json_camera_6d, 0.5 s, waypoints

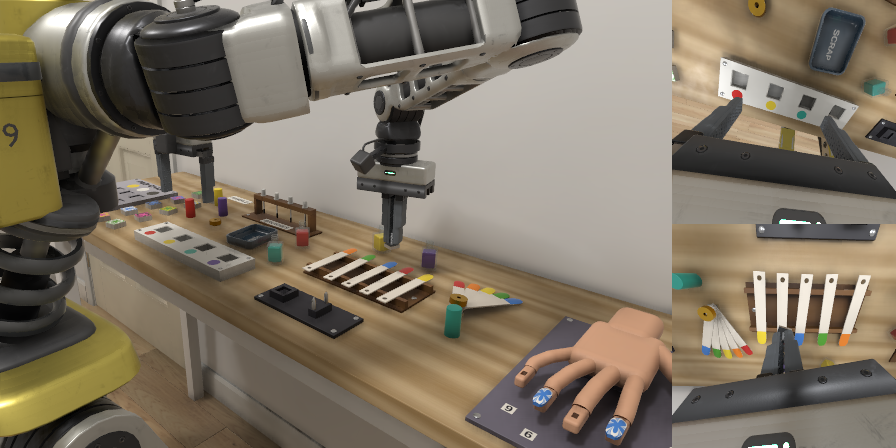R 91 17 824, 0 94 33, -88 -16 44, 4. L -280 -63 965, -1 94 33, 81 20 -56, 110. Base. Camera 377, 1 -94 -33
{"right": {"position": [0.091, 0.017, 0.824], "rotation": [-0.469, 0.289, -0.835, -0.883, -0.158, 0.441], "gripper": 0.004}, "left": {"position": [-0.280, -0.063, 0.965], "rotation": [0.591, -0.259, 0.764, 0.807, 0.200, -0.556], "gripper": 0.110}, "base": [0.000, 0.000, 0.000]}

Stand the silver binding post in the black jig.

{"right": {"position": [-0.055, 0.036, 0.789], "rotation": [-0.255, 0.312, -0.915, -0.967, -0.093, 0.237], "gripper": 0.000}, "left": {"position": [-0.280, -0.063, 0.965], "rotation": [0.591, -0.260, 0.764, 0.807, 0.200, -0.556], "gripper": 0.110}, "base": [0.000, 0.000, 0.000]}
